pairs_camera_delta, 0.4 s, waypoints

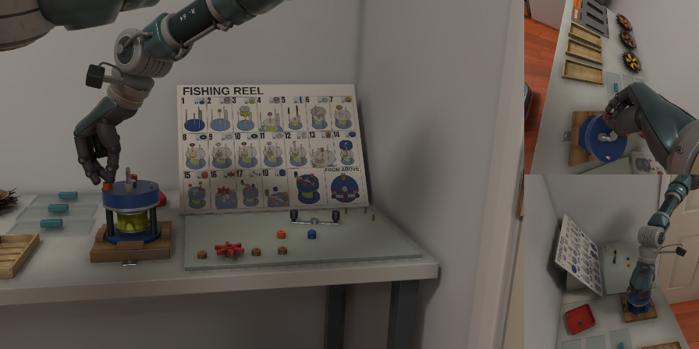R -270 2 854, 9 97 24, -93 -1 37, 4, tips 14 37 124, 21 60 126, 3 52 124, -10 40 66, -22 39 59. Base. Camera 361, 1 -97 -26

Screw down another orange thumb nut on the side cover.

position x=+2 y=-6 z=-1 rotation rx=-1.8 ry=-15.9 rz=-4.5 grip=+10 index index_x=+0 index_y=+1 index_z=+0 middle middle_x=+5 middle_y=+19 middle_z=+7 ring ring_x=+0 ring_y=+0 ring_z=+0 little little_x=+0 little_y=+0 little_z=+0 | base forward=+0 left=+0 turn_left=-0.1
